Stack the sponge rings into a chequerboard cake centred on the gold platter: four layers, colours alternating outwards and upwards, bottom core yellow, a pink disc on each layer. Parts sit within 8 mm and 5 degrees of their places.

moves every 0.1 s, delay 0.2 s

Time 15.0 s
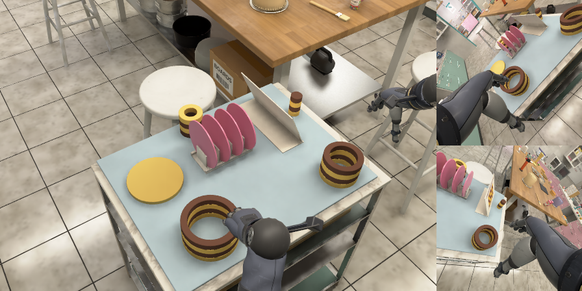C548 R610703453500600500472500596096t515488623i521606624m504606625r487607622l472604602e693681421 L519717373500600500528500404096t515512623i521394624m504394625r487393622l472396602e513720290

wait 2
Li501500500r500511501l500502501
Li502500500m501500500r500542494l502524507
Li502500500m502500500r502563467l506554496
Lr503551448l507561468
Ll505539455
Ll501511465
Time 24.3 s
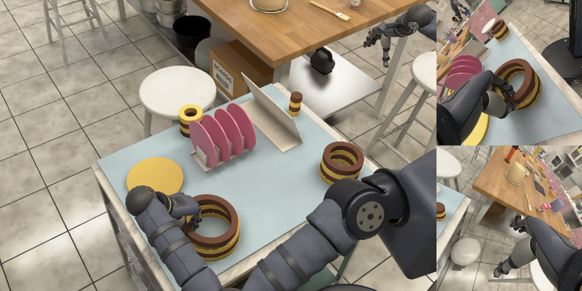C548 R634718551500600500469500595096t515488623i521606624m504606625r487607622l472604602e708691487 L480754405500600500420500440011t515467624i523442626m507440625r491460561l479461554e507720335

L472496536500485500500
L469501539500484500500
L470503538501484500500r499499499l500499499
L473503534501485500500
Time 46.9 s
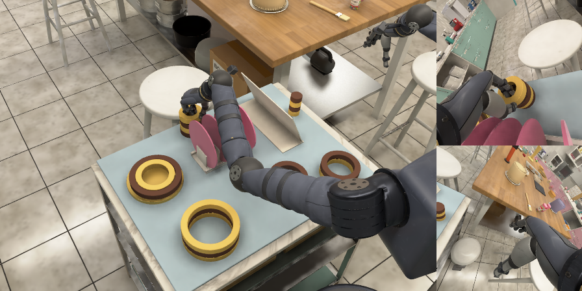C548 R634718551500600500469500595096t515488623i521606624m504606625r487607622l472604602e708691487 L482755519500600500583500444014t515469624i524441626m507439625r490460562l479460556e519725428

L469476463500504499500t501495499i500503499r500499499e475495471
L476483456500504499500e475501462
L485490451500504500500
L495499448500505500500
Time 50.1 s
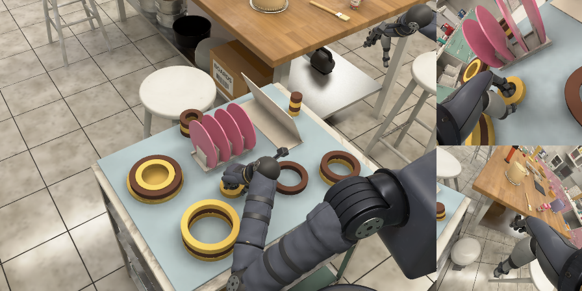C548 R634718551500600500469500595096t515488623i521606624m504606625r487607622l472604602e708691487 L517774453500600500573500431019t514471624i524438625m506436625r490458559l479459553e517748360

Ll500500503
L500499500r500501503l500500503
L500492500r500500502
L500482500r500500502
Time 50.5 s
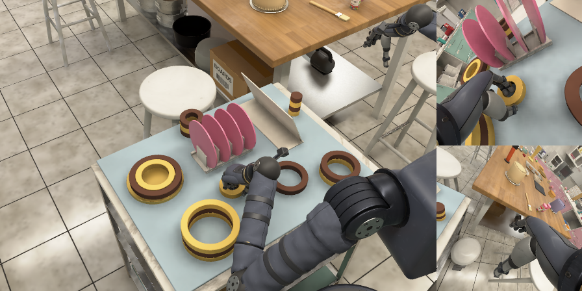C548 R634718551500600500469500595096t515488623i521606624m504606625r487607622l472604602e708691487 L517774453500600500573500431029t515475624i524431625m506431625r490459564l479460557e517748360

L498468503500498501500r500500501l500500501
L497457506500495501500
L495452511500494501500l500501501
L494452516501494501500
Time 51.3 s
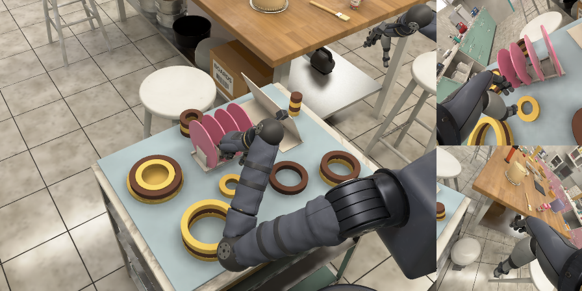C548 R634718551500600500469500595096t515488623i521606624m504606625r487607622l472604602e708691487 L513744462497600503580504441029t515475624i524431625m506431625r490460566l478461559e511744382

L480475541502493502500e493474538
L479480543502493502500e501481539
L479486545501494501500
L478491546500494500500
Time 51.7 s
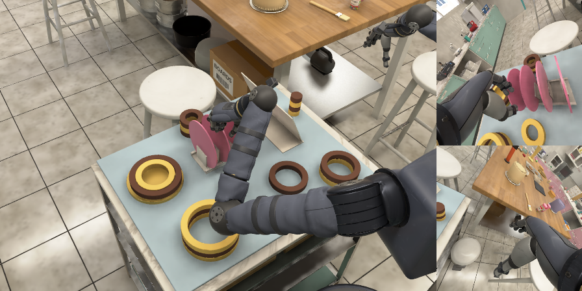C548 R634718551500600500469500595096t515488623i521606624m504606625r487607622l472604602e708691487 L505731479493600504586508450029t515475624i524431625m506431625r490460566l478461559e507733400

L478496547500493499500
L478501547500493498500
L478510546500494498500
L480519543500494498500
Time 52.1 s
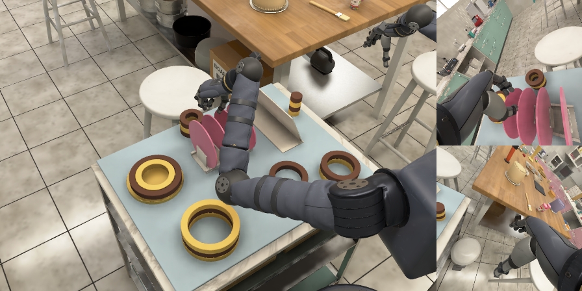C548 R634718551500600500469500595096t515488623i521606624m504606625r487607622l472604602e708691487 L497728496494600502590506458029t515475624i524431625m506431625r490460566l478461559e510725417

L483531537500493498500
L486539531500493498500
L489546522500494498500
L493547515501494499500
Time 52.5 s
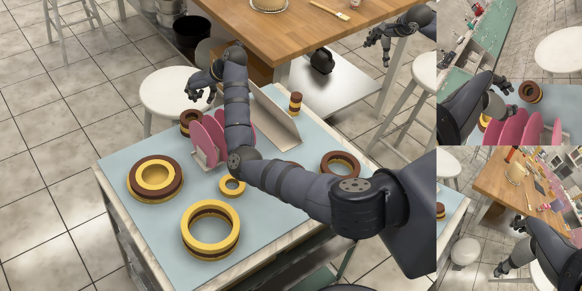C548 R634718551500600500469500595096t515488623i521606624m504606625r487607622l472604602e708691487 L488735514498600500594502467029t515475624i524431625m506431625r490460566l478461559e518718431

L496538508501495500500
L499526504
L500514501501499500500
L500506500
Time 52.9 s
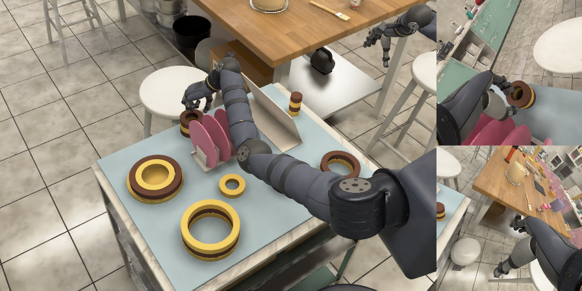C548 R634718551500600500469500595096t515488623i521606624m504606625r487607622l472604602e708691487 L485753522500600499597500475029t515475624i524431625m506431625r490460566l478461559e525718437

hold
hold
L502507500
L503513499t500496500i500504500m500504500
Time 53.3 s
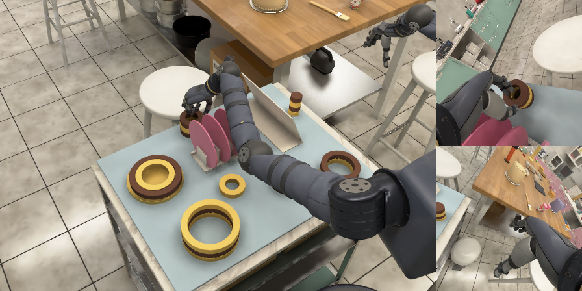C548 R634718551500600500469500595096t515488623i521606624m504606625r487607622l472604602e708691487 L485756522500600500597500476029t515475624i524431625m506431625r490460566l478461559e526719437

L503516499t500495500i500505500m500505500
L501514500i500505500m500505500
L500511500t500496500i500505500m500505500
L500506500t500496500i500505500m500505500
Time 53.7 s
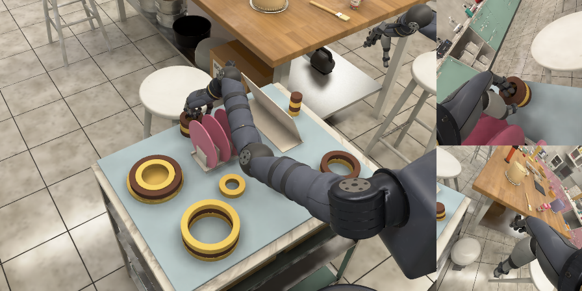C548 R634718551500600500469500595096t515488623i521606624m504606625r487607622l472604602e708691487 L486762522500600500597500476021t515471624i524435625m506435625r490460566l478461559e526721437

L500503500t500500499i500501500m500501500
Lt500495499i499502499m500501499r500500499l501500499
Lr500500497l501500497
Lt501493499i499503499m500503499
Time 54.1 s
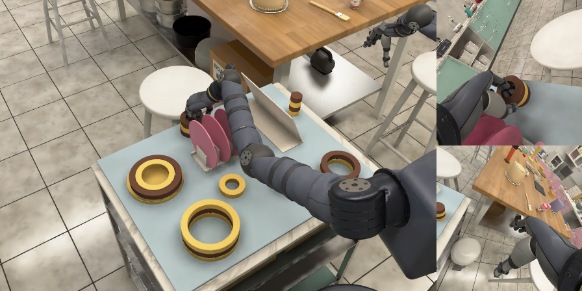C548 R634718551500600500469500595096t515488623i521606624m504606625r487607622l472604602e708691487 L485764522500600500597500476018t515471624i524438626m506438626r490460566l478461559e527722437

L500500499r500500497l500500497
L497495499r500500497
L492488497l500499498
L478483492t500495499r499499498e486490495
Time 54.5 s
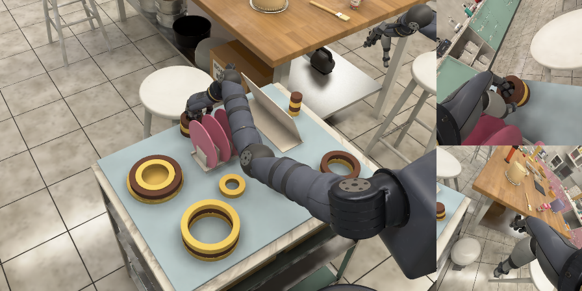C548 R634718551500600500469500595096t515488623i521606624m504606625r487607622l472604602e708691487 L486764522500600500597500476017t515469624i523438625m507438625r491460562l479461556e527722437

L465484484
L458488475
L459492468500500500500
L463497462
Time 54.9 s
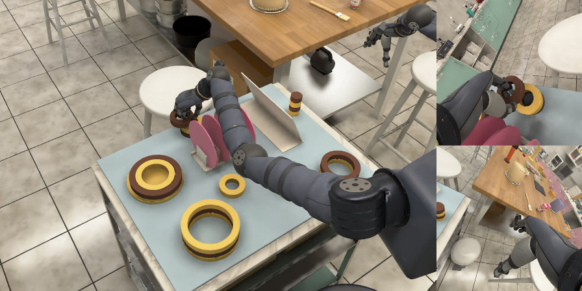C548 R634718551500600500469500595096t515488623i521606624m504606625r487607622l472604602e708691487 L474757517500600500597500476017t515469624i523438625m507438625r490459560l479460554e522719434

L468501458
L475503454
L481505451
L488506449e480513448
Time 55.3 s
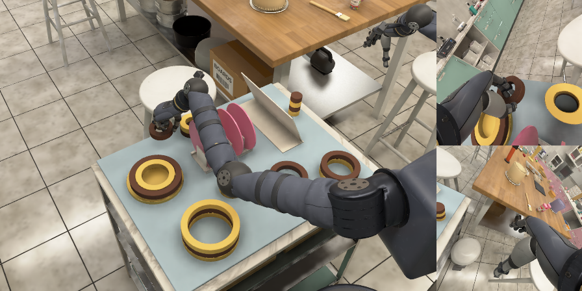C548 R634718551500600500469500595096t515488623i521606624m504606625r487607622l472604602e708691487 L459757500500600500597500476016t515469624i523438625m507438625r490459560l478460554e512722421

L494507448
L501508448
L505508452
L507506463
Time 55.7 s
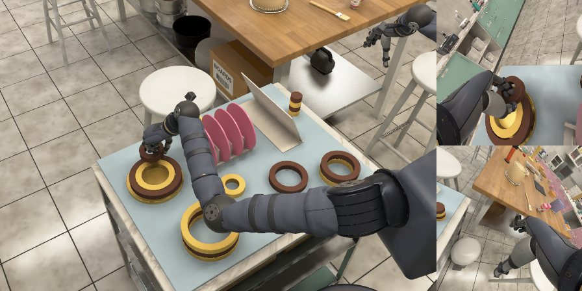C548 R634718551500600500469500595096t515488623i521606624m504606625r487607622l472604602e708691487 L454760478500600500597500476016t515469624i523438625m507438625r490459560l478460554e503728399

L507504476
L504502489
hold
hold
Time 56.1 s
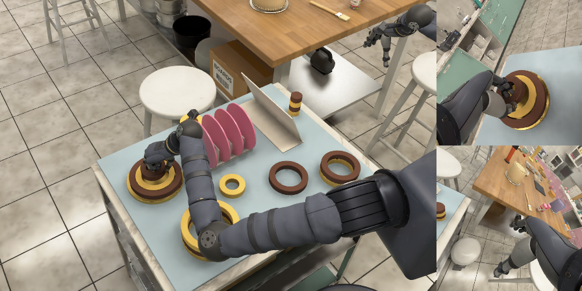C548 R634718551500600500469500595096t515488623i521606624m504606625r487607622l472604602e708691487 L457762464500600500597500476016t515469624i523438625m507438625r490459560l478460554e500730381

Lt501494499m499504499r500499499l500499499
L501500500501500500500
L502503499508500499500
L502507498513500498500
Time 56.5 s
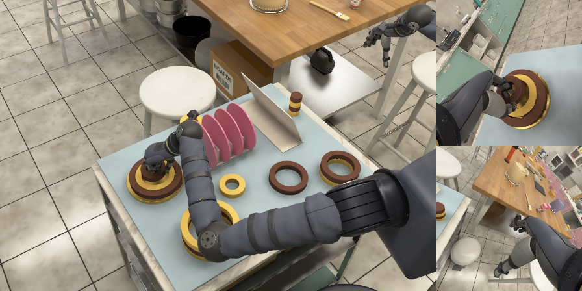C548 R634718551500600500469500595096t515488623i521606624m504606625r487607622l472604602e708691487 L457762464500600500597500476016t515469624i523438625m506438626r490458559l478459554e500730380

L501509498510500498500
L501508499
L500505499
L500503498498500501500
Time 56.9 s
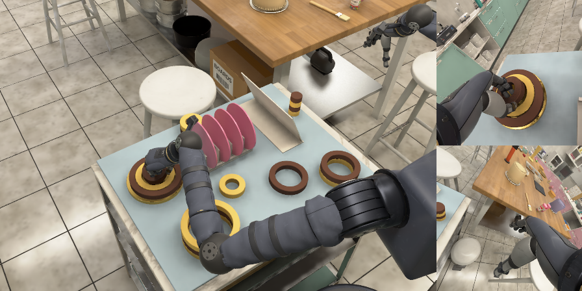C548 R634718551500600500469500595096t515488623i521606624m504606625r487607622l472604602e708691487 L458765464503599514597501476016t515469625i523438625m506438626r490458559l478459553e501732374

L500504499494500502500
L501506502490500502500t500496499i500502500m500502499
L500505503491500502500t500499500i500501500m500501500
L499503503494500502500t500501500i500499500m500499500
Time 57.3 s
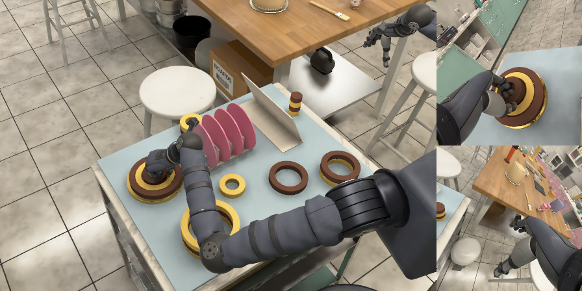C548 R634718551500600500469500595096t515488623i521606624m504606625r487607622l472604602e708691487 L458767463501600508597501476016t515469625i523438625m506438626r490458559l478459553e501732375

L499501502497500501500t500502500i500498500m500498500
Lt500503500i500496500m500497500
Lt500505500i500495500m500496500
Lt500506500m500495500r500501503l500500502
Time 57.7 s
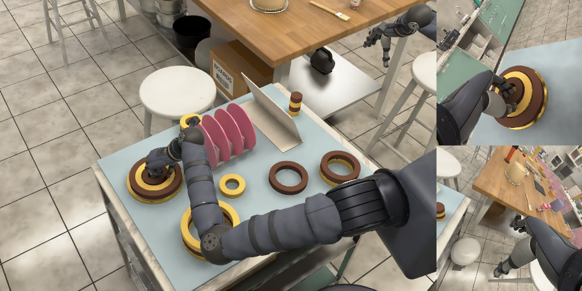C548 R634718551500600500469500595096t515488623i521606624m504606625r487607622l472604602e708691487 L457768464499600500597501476019t515470625i523436626m506437626r490458559l478459553e501732380

L501500500t501505500r500501505l500500503
Lt501504500i500499500l501502505
Lr500501503l501502503
L500496500t500501500r500500502l501501503
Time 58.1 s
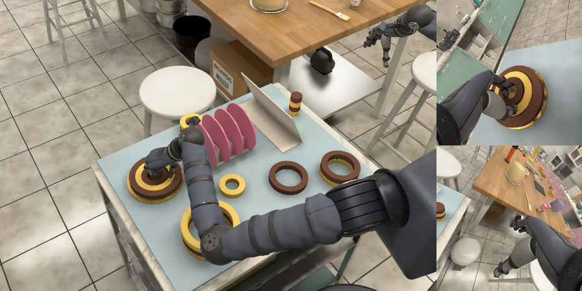C548 R634718551500600500469500595096t515488623i521606624m504606625r487607622l472604602e708691487 L457768464499600500597501476028t515475625i523432626m506432626r490459562l478459555e502732380

L500488500500501500500t500499500r500500502
L503475501500504500500t500498500l500500501
L507463503500507500500e491485499
L513455507500510500500t500506500i500492500m500493500e491483502
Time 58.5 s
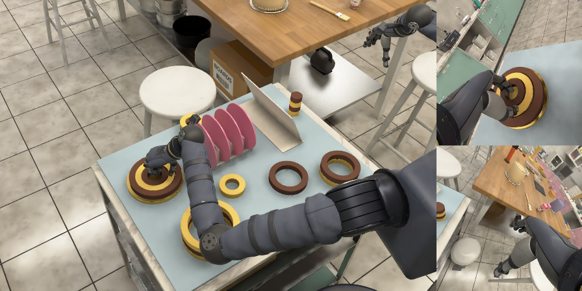C548 R634718551500600500469500595096t515488623i521606624m504606625r487607622l472604602e708691487 L457766464499600500597501475031t515477625i523432626m506431626r490459565l479461559e501732380

L520455511500511501500t500511500i500488500m500488500e493486507
L526458516500512501500
L532464520500512500500
L536470523500512500500
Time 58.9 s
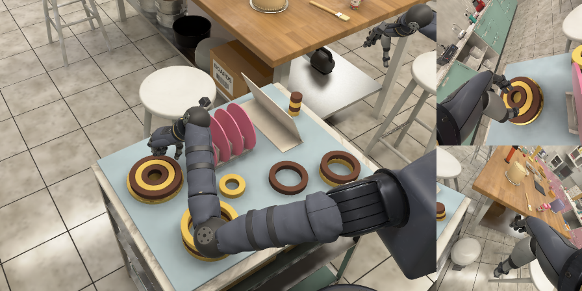C548 R634718551500600500469500595096t515488623i521606624m504606625r487607622l472604602e708691487 L464746468498600500592502461046t515483625i523423626m506423626r490459566l478461559e498725381

L539475525501513501500
L541480527501513501500
L542484528501512501500
L542487529501512501500
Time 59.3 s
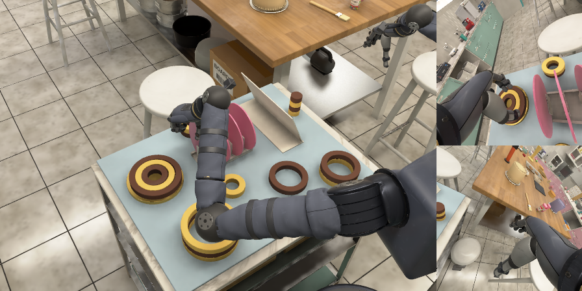C548 R634718551500600500469500595096t515488623i521606624m504606625r487607622l472604602e708691487 L478735477497600501584503446052t515486625i523420626m506419626r490459566l478461559e498724390

L543490529501512500500
L543493530500511500500
L543495530500511500500
L543496531501510500500
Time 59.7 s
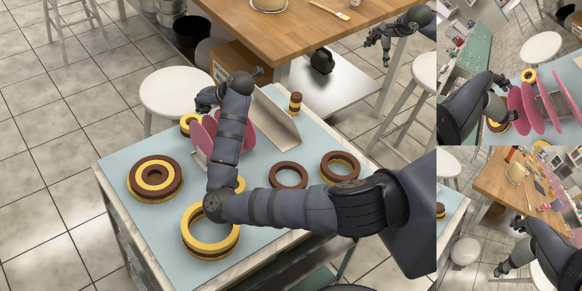C548 R634718551500600500469500595096t515488623i521606624m504606625r487607622l472604602e708691487 L499728491496600503571505430052t515487625i523420626m506419626r490459566l478461559e503725403

L542498531500509500500
L542500532500509499500e518496530
L542501532500509499500
L542502532500508499500
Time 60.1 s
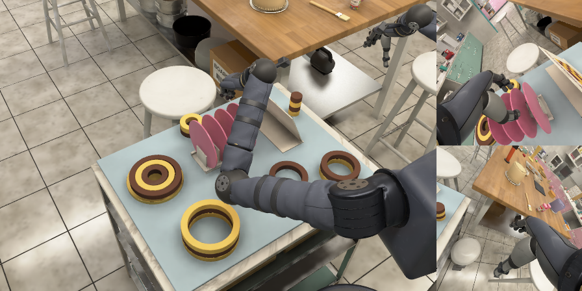C548 R634718551500600500469500595096t515488623i521606624m504606625r487607622l472604602e708691487 L518727504496600503560505420052t515487625i523420626m506419626r490459566l478461559e510725418

L542504532500507499500
L542506532499507499500
L541508532499507499500
L540510532500506499500
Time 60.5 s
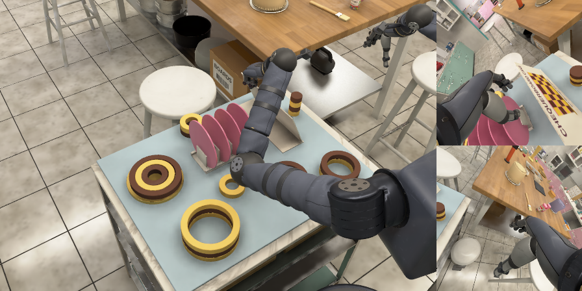C548 R634718551500600500469500595096t515488623i521606624m504606625r487607622l472604602e708691487 L536728518498600503551503414052t515487625i523420626m506419626r490459566l478461559e520723430

L539513532500506500500
L539516532499507500500
L538520531499507499500
L535525528500507499500
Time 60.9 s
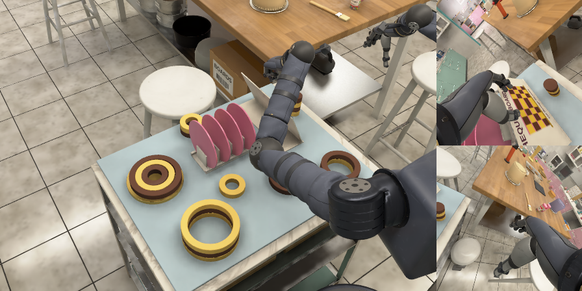C548 R634718551500600500469500595096t515488623i521606624m504606625r487607622l472604602e708691487 L552733530499600501543502410052t515487625i523420626m506419626r490459566l478461559e533721441

L530530525501507500500
L523531520501506500500
L515526513500505499500
L507517506500503499500
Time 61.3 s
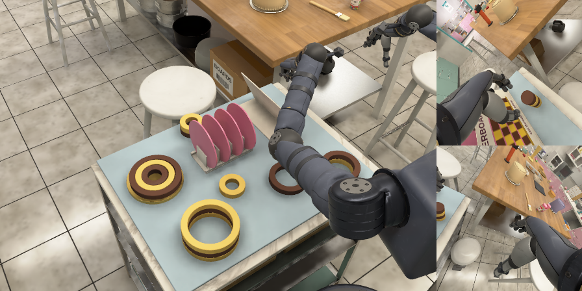C548 R634718551500600500469500595096t515488623i521606624m504606625r487607622l472604602e708691487 L567743543500600500533500406052t515487625i523420626m506419626r490459566l478461559e547719448

L502508502501501500500
hold
hold
hold
